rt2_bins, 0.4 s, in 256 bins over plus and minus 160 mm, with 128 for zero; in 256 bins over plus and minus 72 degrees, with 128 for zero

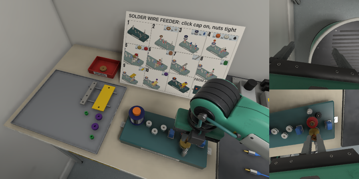R 457 -292 957, 0 0 -100, -10 -99 0, 15. L 185 246 433, 16 -1 -99, -20 -98 -2, 110. Camera 262 -185 1434, 58 16 -80, 22 -97 -3

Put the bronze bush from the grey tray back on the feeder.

0 127 128 123 128 128 128 255 128 128 128 128 128 128 0
